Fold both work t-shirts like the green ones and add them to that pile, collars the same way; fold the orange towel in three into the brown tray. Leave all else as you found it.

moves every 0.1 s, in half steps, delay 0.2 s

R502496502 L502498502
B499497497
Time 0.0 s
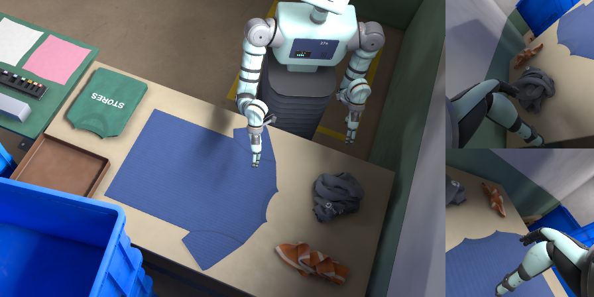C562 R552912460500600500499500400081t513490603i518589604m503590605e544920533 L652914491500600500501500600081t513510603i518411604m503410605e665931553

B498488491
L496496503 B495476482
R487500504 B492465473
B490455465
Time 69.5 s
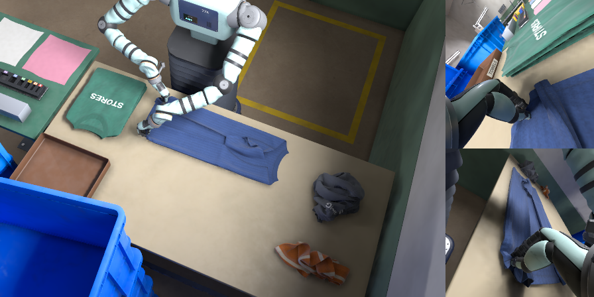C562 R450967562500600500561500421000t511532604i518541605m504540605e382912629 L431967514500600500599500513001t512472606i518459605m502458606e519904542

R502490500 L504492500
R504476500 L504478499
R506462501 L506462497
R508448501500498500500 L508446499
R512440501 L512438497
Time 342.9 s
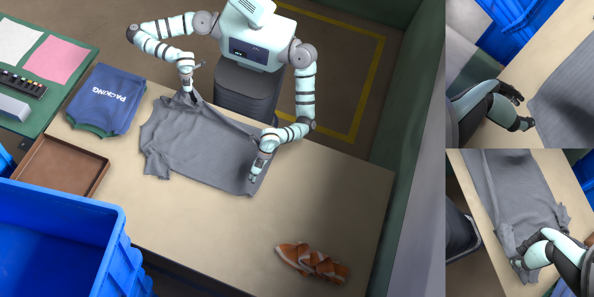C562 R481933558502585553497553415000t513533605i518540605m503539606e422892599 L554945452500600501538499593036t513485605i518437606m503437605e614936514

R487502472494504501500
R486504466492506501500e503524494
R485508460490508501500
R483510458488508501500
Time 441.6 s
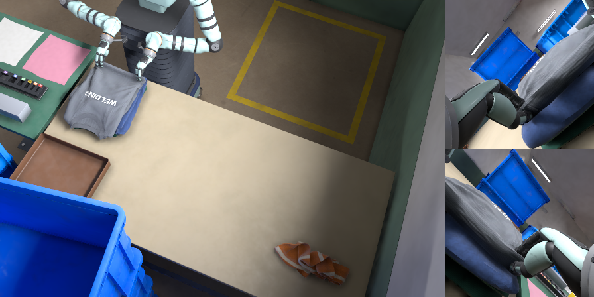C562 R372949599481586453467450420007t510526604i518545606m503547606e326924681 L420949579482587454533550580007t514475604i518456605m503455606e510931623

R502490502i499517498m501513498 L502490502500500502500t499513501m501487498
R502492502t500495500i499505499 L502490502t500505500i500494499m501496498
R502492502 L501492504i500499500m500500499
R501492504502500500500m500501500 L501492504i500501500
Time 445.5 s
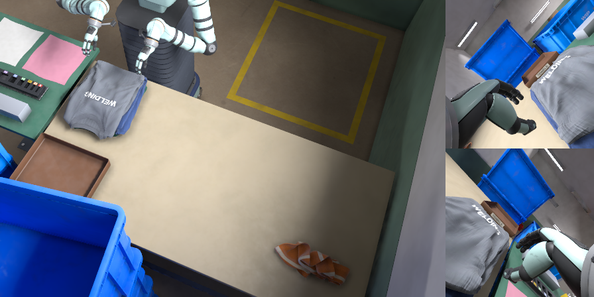C562 R363923599487594468466466413045t513511605i517568606m504568605e323921677 L426923574487594469536534587044t513489604i518432605m503432605e502932619

R464448477515492496500 L511448457513508492500
R462448477515492496500 L511448459513508492500
R461448477517492496500 L509448459515508492500
R462450477517492494500 L509448457515508492500e463462443
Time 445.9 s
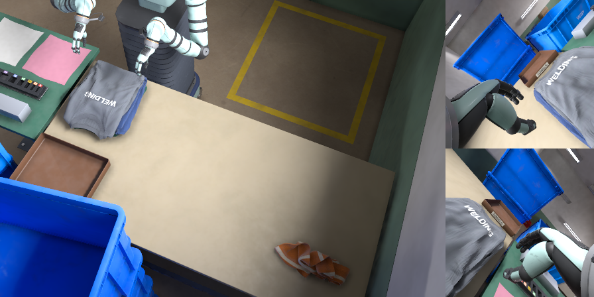C562 R355913594492598480470478407045t513511605i517568606m504568605e320914670 L429913564491598480543522588044t513489604i518432605m503432605e492929611

R463450475515492494500 L512450455513508494500e488450436
R465450476513492496500 L511452457513506494500e517436430
R468458480513494496500 L509458463511506493500e532430435
R474464483510494497500 L510464469509506495500e532436450
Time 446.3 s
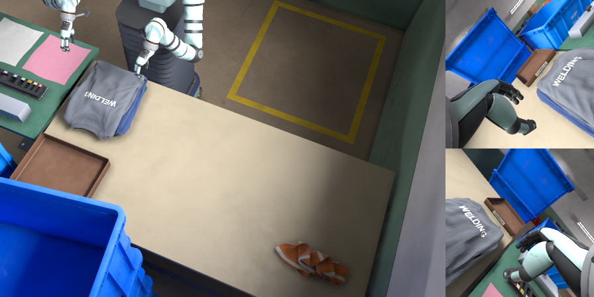C562 R345901588498600493476492403045t513511605i517568606m504568605e313901661 L431901553497600493550508587044t513489604i518432605m503432605e486916594

R479472487508496499500 L507472477508504497500e523452464
R487480492506498499500 L504478484506504497500e513464475
R494488497502498498500 L503486494e505482489
R498494502
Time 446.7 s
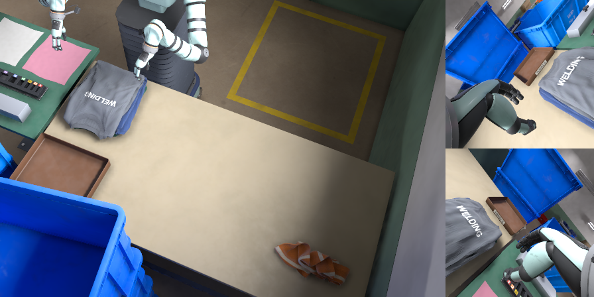C562 R341895585499600500478500402045t513511605i517568606m504568605e311895658 L432896548500600499552501585044t513489604i518432605m503432605e491906586

hold
hold
hold
B500503500
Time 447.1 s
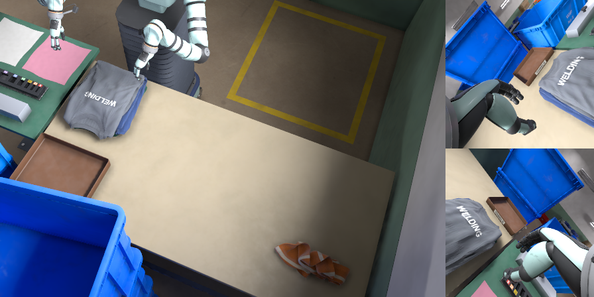C562 R340895585500600500479500402045t513511605i517568606m504568605e311894657 L432895547500600500553500585044t513489604i518432605m503432605e493904585

B501509500
B502515500
B503521500
B503527499
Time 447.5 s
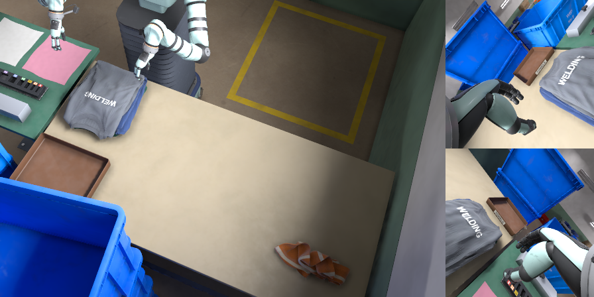C562 R341895584500600500479500402045t513511605i517568606m504568605e313894657 L434895547501600499553500585044t513489604i518432605m503432605e494904584

B504533499
B504538500
B505543500
B505548499
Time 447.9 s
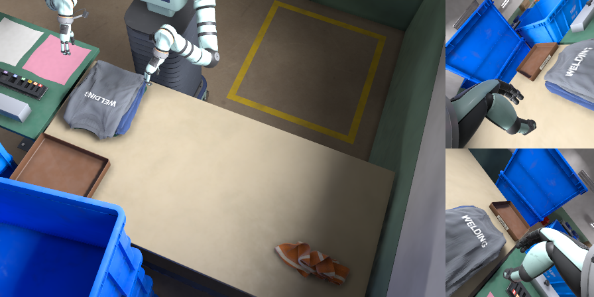C562 R353895577500600500479500402045t513511605i517568606m504568605e323894651 L446895540500600500553500585044t513489604i518432605m503432605e504904578

B506553499
B507557500
L506498499 B507560500
B507563499
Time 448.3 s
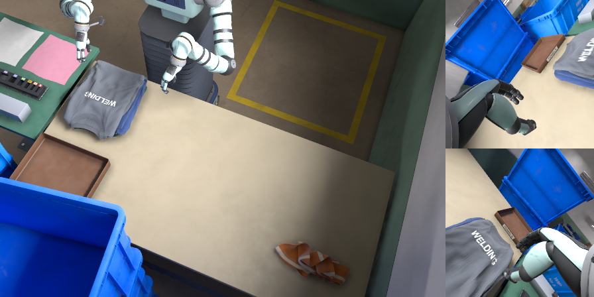C562 R372895567500600500479500402045t513511605i517568606m504568605e342894641 L465895530501600500553500585044t513489604i518432605m503432605e523904568

B508566499
B508568499
B508570499
B508571499
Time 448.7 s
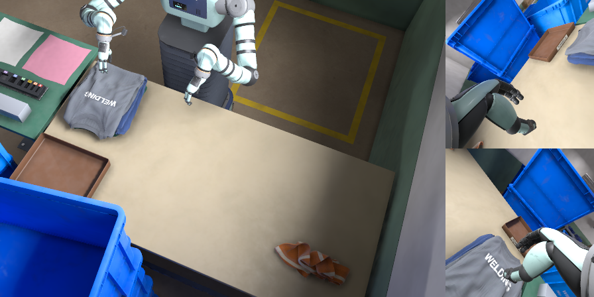C562 R398895554500600500479500402045t513511605i517568606m504568605e366894628 L490895516500600500554500584044t513489604i518432605m503432605e547904555

B508571499
B508571499
B508571500
B508570500
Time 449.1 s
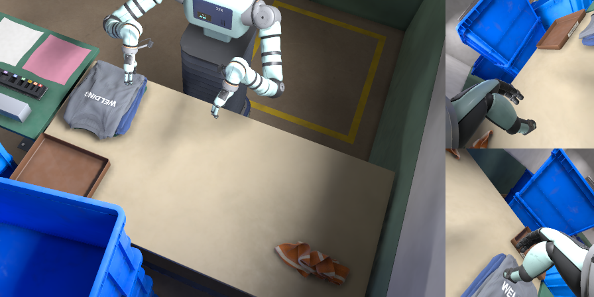C562 R425895539500600500478500402045t513511605i517568606m504568605e394894614 L518895501500600500554500584044t513489604i518432605m503432605e574904540

B508569499
B508567499
B507563499
B507560499
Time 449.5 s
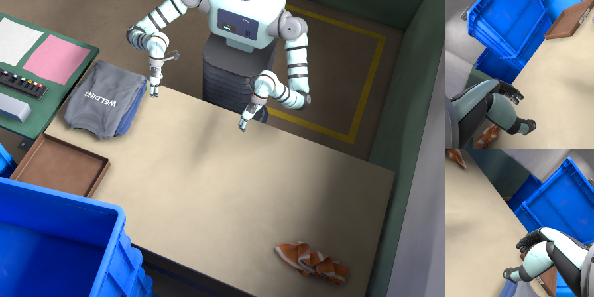C562 R453895524500600500478500402045t513511605i517568606m504568605e421894599 L545895486500600500554500584044t513489604i518432605m503432605e602904524

B507557499
B506553500
B505548500
B505544500
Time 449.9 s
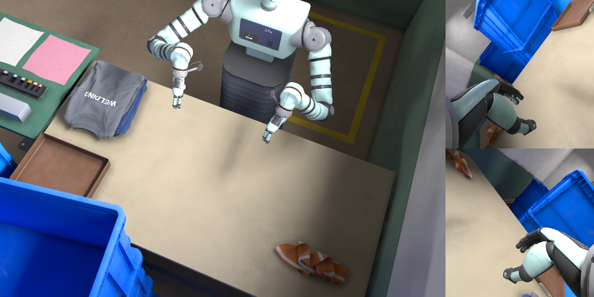C562 R479895510500600500478500402045t513511605i517568606m504568605e450894583 L571895471500600500554500584044t513489604i518432605m503432605e631904508

B505539499
B504533499
B503528500
B502522500
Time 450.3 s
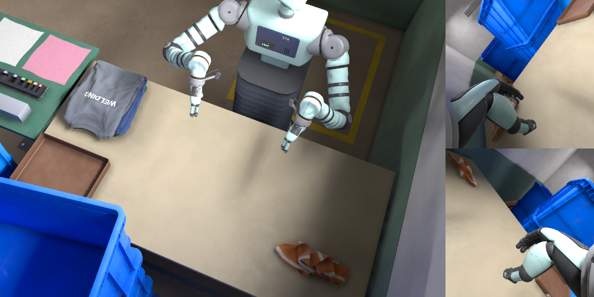C562 R493895502500600500478500403045t513511605i517568606m504568605e463894577 L585895463500600500554500584044t513489604i518432605m503432605e643904501

B502516500
B501510500
hold
hold
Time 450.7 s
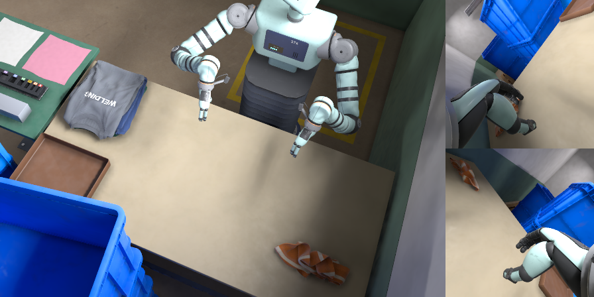C562 R501895498500600500478500402045t513511605i517568606m504568605e472894572 L593895459500600500554500584044t513489604i518432605m503432605e652904496

hold
R499498494500498500500 L499494492e503490494
R502496482500496500500 L501490474500498500500e505480489
R503496472500496500500 L503488456500494500500
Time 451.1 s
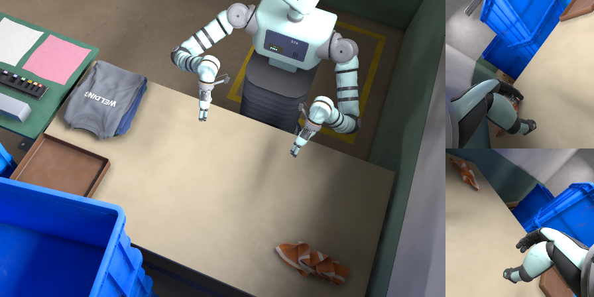C562 R500895498500600500478500402045t513511605i517568606m504568605e473894571 L592895459500600500554500584044t513489604i518432605m503432605e653904496

R500498466500494500500 L503484446500494500500
R499498460500492500500 L500482437500494500500
R497496457498492502500 L498478433498492502500
R497498455498490502500 L498478431498492502500
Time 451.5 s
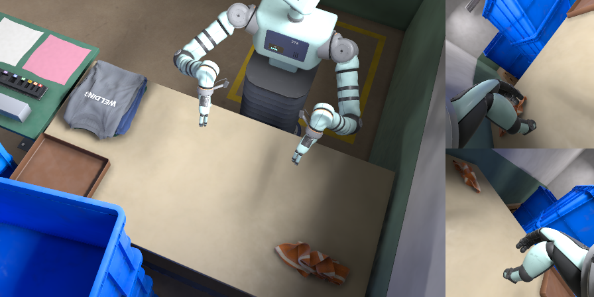C562 R500895491500600501482501402045t513511605i517568606m504568605e475894567 L592892448501600501551499586044t513489604i518432605m503432605e652900493

R499498456498490500500e528502465 L499478429498492500500
R499498456498492500500 L501478430498492500500
R500496454498492500500 L501478430498492500500
R497496455500492500500 L499478429498492502500
